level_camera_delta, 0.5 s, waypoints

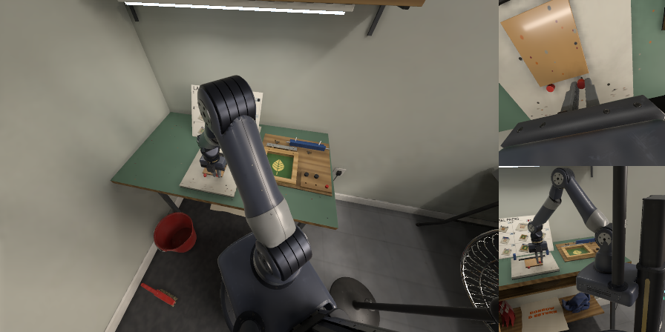R -159 672 476, 0 100 0, 98 0 -22, 15. Base. Camera 729, 0 79 62, 100 0 0

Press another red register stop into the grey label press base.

R499503500500500500485 B500500500
